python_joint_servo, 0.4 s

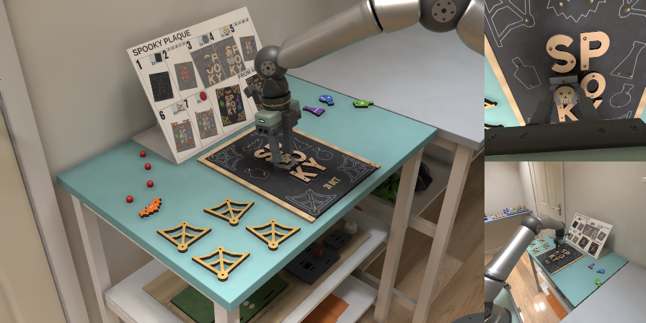R joints -22 58 8 62 -2 69 29, 602 299 848, -18 0 -98, -1 -100 0, 37. Torso joints 491. Base. Camera -40 1132 1537, 56 -61 -56, -74 -67 -1
arm.servo_j([-0.389, 1.008, 0.141, 1.088, -0.037, 1.213, 0.500])
arm.gripper.move(0.037)
torso.move(0.491)
base.move(0.000, 0.000, 0.000)

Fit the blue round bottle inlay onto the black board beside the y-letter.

arm.servo_j([-0.317, 0.966, 0.150, 1.132, -0.087, 1.204, 0.319])
